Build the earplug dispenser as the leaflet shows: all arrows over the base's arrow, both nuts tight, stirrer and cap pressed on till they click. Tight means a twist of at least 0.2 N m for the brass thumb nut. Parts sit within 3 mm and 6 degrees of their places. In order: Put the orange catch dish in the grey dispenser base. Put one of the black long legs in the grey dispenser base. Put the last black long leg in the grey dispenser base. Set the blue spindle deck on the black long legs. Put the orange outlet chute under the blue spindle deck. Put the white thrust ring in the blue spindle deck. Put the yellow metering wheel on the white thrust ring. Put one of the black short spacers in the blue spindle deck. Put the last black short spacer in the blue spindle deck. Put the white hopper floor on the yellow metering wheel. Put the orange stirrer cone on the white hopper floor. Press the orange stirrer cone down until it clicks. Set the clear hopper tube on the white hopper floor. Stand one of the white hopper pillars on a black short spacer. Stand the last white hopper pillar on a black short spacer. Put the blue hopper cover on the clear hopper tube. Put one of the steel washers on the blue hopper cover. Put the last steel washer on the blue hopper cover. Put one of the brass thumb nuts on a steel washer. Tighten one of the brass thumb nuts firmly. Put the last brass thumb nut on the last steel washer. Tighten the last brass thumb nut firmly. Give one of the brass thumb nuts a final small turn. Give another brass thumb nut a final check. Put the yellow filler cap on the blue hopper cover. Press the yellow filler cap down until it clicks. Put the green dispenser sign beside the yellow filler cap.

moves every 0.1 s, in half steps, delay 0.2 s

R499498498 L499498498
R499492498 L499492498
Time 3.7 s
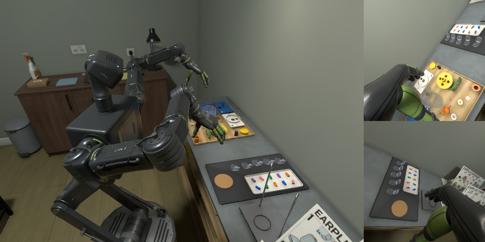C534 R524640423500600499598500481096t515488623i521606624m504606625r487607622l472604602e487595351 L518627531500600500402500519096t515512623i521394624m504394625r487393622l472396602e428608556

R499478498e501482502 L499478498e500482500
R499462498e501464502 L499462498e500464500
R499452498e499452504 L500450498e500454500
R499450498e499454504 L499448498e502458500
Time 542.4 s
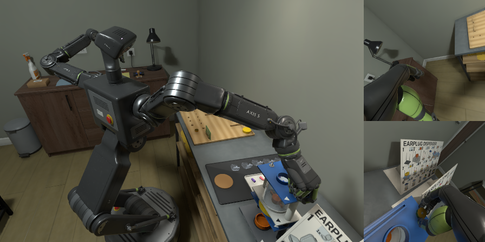C534 R585642351498600502554503416014t513533624i524564625m505560625r490542557l479541552e502563374 L386612597500600500433500426096t515512623i521394624m504394625r487393622l472396602e319593533

R506496503500536500500
R506498503500554502500
R506498503500568502500
R508498501500574502500
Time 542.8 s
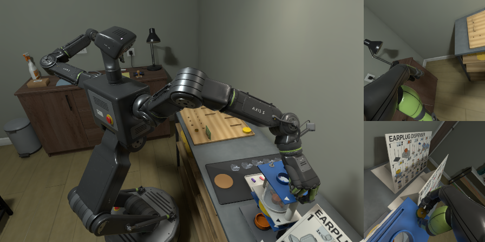C534 R585642351498600502531502405014t514533624i524564625m506560625r490543556l478542551e509564379 L386612597500600500433500426096t515512623i521394624m504394625r487393622l472396602e319593533

R508498501500576502500
R506498499498576502500e561536528
R506498499500558502500
R506498499500530500500
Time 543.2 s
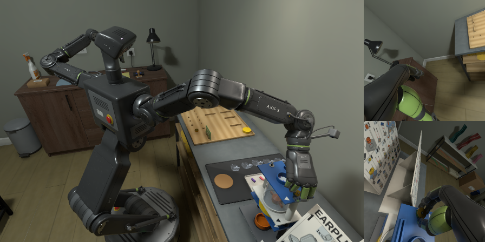C534 R585642352497600502471501404014t514533624i524564625m506560625r490543556l478542551e521570384 L386612597500600500433500426096t515512623i521394624m504394625r487393622l472396602e318593533

hold
hold
Rt509528488
R502500500500500500500
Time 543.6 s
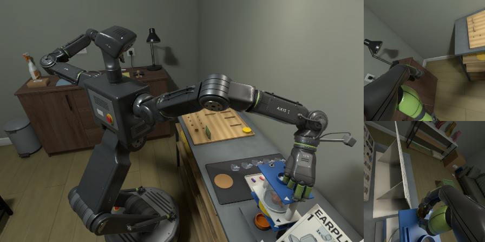C534 R585642352498600501459500409014t513533624i524564625m506560625r490543556l478542551e524572386 L386612597500600500433500426096t515512623i521394624m504394625r487393622l472396602e318593533

hold
hold
hold
R504498498502498502500t505518494i498489497m500494498
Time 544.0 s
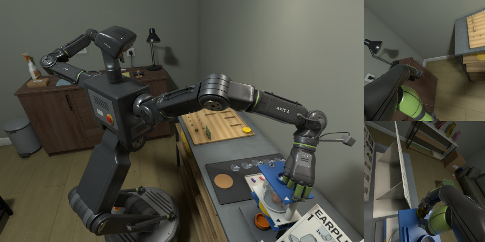C534 R585642352498600501459500409014t514533624i524564625m506560624r490543556l478542551e524571386 L386612597500600500433500426096t515512623i521394624m504394625r487393622l472396602e318593533

R506496495502496502500t501503500i500498500m500499500
R506496495502488500500t500498500i500502500m500502500
R504498496502474498500t500497500i500504500m500503500
R504498498502442498500t501493499i500509499m500507499r500499501l500499501
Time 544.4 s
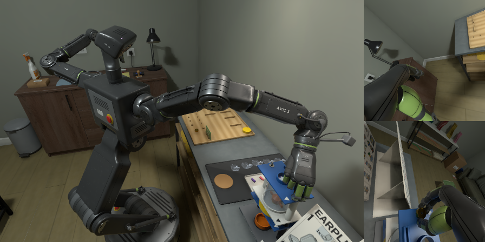C534 R585642351497600502463500407018t514530625i525564626m506562625r490543556l478542551e523571385 L386612597500600500433500426096t515512623i521394624m504394625r487393622l472396602e318593533

R502498500502412500500t502493499i500506500m500509500r501497503
R498496502502396498500i499502500r500498506l501498505e418464462
R496496502502394498500t501498500m500503500r500499504l501499504
R496498502502394498500r500500503l501498504
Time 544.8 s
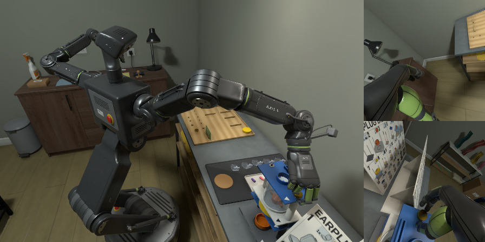C534 R586642351497600502520503402033t515523624i524572625m506570625r490540559l478540553e510564379 L386612597500600500433500426096t515512623i521394624m504394625r487393622l472396602e318593533

R500500502502398498500r500500502l500499504
R502500500502406498500m500500501r500500502
R502498500502414498500r500500502
R500498502502416498500r500500502
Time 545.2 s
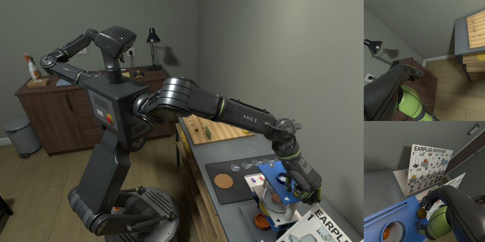C534 R586642351497600502582504443033t515523624i524570625m506571625r490540563l479539558e494569366 L386612597500600500433500426096t515512623i521394624m504394625r487393622l472396602e318593533

R500500502502416498500r500500502l500500501
R502500500500416498500r500500502
R502498502500414498500
R502498502502408498500
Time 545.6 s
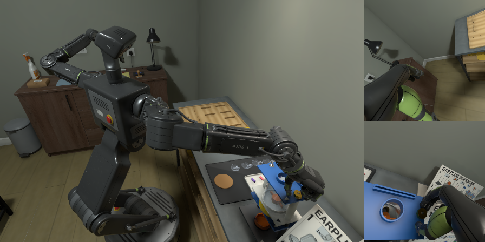C534 R586642351497600502600503501033t515523624i524570625m506571626r490540565l478539559e488588355 L386612597500600500433500426096t515512623i521394624m504394625r487393622l472396602e319593533

R502498502502408498500
R500498502500410498500
R500498502500416498500
R500498502500444498500
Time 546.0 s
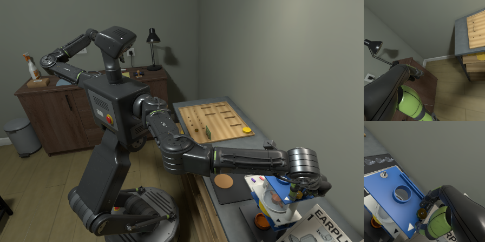C534 R586642351498600502578500563033t515523624i524570625m506571626r490540566l478539560e501602356 L386612597500600500433500426096t515512623i521394624m504394625r487393622l472396602e319593533

hold
hold
hold
R498498502
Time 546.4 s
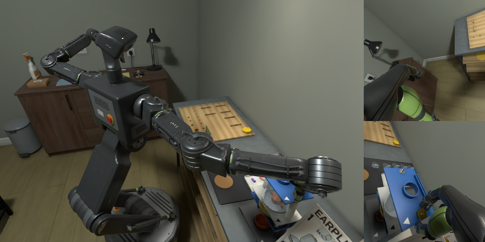C534 R586642351498600502560499580033t515523624i524570625m506571626r490540566l478539560e510604360 L386612597500600500433500426096t515512623i521394624m504394625r487393622l472396602e318593533

hold
Rt500504501i500495500m500494500
R500498504500504502500
R500498502500514502500t500504500i500495500m500494499
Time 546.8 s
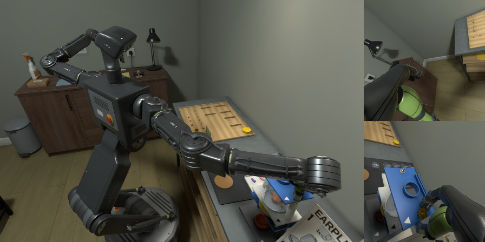C534 R586642351498600502560500580031t515523624i524569626m506570626r490540566l478539560e509604360 L386612597500600500433500426096t515512623i521394624m504394625r487393622l472396602e318593533

R500498502498524500500t500506500i500494500m500494500e466490483
R498498502498538500500t500506500i500497500m500499500
R498498502498556500500i500500499
R498498502498568500500t500504499i499496499m500496498
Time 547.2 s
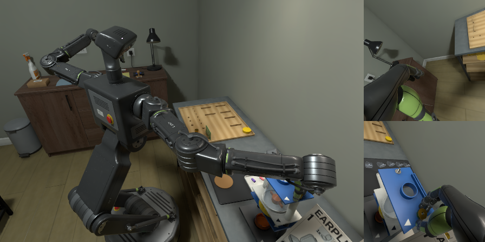C534 R586642352497600502577501564020t515530625i524564626m506565626r490540566l478539560e503602357 L386612597500600500433500426096t515512623i521394624m504394625r487393622l472396602e318593533

R498498502498574502500t502514495i498489497m500490496r500501498l501501498
R500498504500576502500t503524490i498483495m500485493r500500497
R500498504498574500500t505528488i497482494m499483493l501501497e465428507
R498496504498574500500r500500497
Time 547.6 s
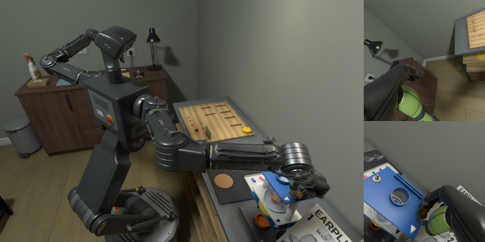C534 R586642352497600502598503522017t514531624i524563626m506563625r490541564l479539558e490594354 L386612596500600500433500426096t515512623i521394624m504394625r487393622l472396602e318593533

R498496504498574500500r500500497l501500498
R500496502498576502500l500500498
R500496504498574502500r500500497l500500498
R500496504498574502500
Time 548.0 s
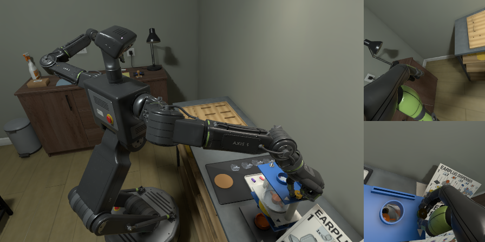C534 R586642352497600503594503467016t514532624i523563626m505562625r490540561l479540556e490576360 L386612597500600500433500426096t515512623i521394624m504394625r487393622l472396602e318593533

R500496504498574502500t506525490i498484494m501487494r500501497l500501498
R500498502498574502500t506528489i498483494m500486494l500501498
R500498502498576502500r500501498l500501498e559474555
R500496504498574502500t507528488l500501498
